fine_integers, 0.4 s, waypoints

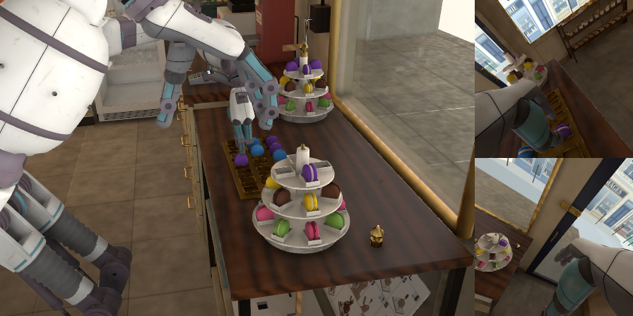R 503 -548 1303, -1 0 -100, 100 1 -1, 119, tips 21 -14 152, 30 130 154, 6 130 155. L 546 76 938, 0 0 -100, -16 99 0, 15, tips 21 -33 154, 23 -83 155, 9 -54 92. Base. Camera 532 -1166 1563, 0 88 -47, 100 -2 -4
50307,-54751,130251,-22067,-22271,56,11900,2133,-1365,15189,2993,12962,15359,576,13028,15450,54634,7562,93770,-2581,31267,35,1513,2118,-3275,15379,2273,-8273,15521,898,-5383,9248,0,0,0

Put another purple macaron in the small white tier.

50336,-54745,130235,-22066,-22270,60,11900,2124,-1353,15192,2996,12954,15362,572,13023,15453,54640,7659,90481,-2442,31281,37,1484,2110,-3240,15378,2263,-8258,15516,893,-5328,9204,4,3,-1
